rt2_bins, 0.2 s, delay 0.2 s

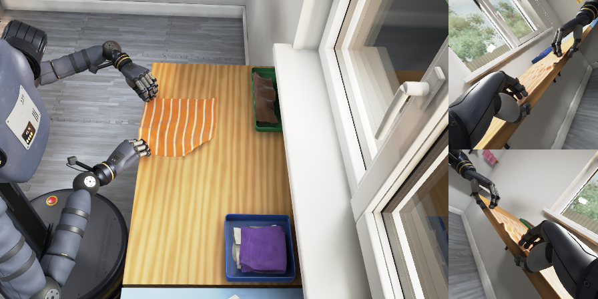R 357 106 760, 41 52 -75, 46 59 66, 22, tips 15 30 124, 21 67 126, 4 67 126, -13 64 122, -28 66 110. L 354 349 760, 46 -47 -75, -53 54 -66, 16, tips 16 -35 122, 21 -65 124, 4 -67 125, -12 -65 122, -27 -67 109. Base. Camera 577 -668 1846, 4 59 -80, 100 0 5

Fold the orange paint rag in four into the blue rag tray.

0 127 129 130 131 125 127 221 128 128 128 128 132 129 128 126 129 128 126 128 128 126 128 126 128 129 126 126 128 219 128 127 128 128 130 128 128 129 128 128 130 128 128 130 128 128 128 128
